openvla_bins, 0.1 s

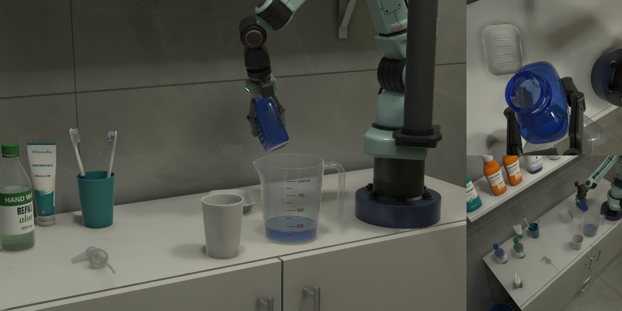R 67 -61 1524, 16 81 56, 93 -32 20, 44. Camera 477, -1 -97 -23

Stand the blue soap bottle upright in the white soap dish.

120 134 139 139 130 137 96
